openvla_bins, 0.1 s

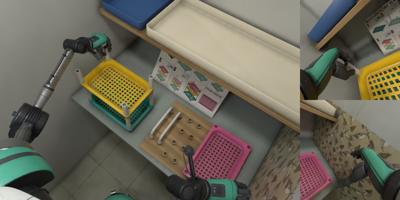R 243 283 727, 34 39 86, 94 -7 -34, 96, tips 15 -12 123, 21 106 124, 4 106 125, -13 107 122, -28 104 102. L -210 -237 1091, 12 29 95, -52 83 -18, 13, tips 15 -30 124, 24 -56 126, 5 -61 125, -10 -43 56, -22 -42 51. Camera 1094, 0 -50 -87

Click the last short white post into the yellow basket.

128 128 128 128 128 128 255 128 128 128 128 128 128 128 128 128 128 128 128 128 128 128 128 128 128 128 128 128 42 128 129 128 128 127 128 128 127 128 128 128 128 128 128 128
